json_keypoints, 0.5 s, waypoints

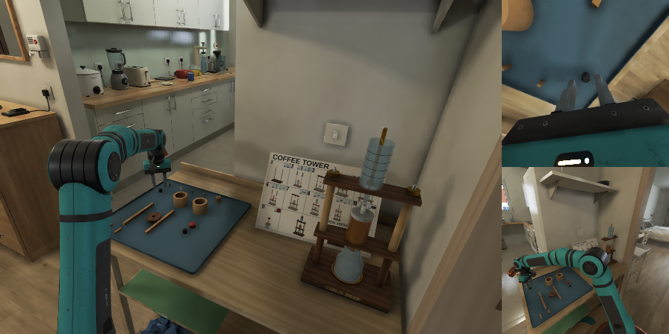R 845 67 40, 0 0 -100, -35 94 0, 35. Base. Camera -217 -338 676, 90 -1 -44, 1 -100 4
{"arm": {"points": [845.2, 67.7, 160.1, 854.8, 41.8, 40.1, 835.7, 93.1, 40.0]}, "base": [0.0, 0.0, 0.000]}

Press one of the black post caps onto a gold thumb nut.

{"arm": {"points": [844.8, 68.3, 138.7, 854.4, 42.4, 18.7, 835.3, 93.7, 18.6]}, "base": [0.0, 0.1, 0.000]}
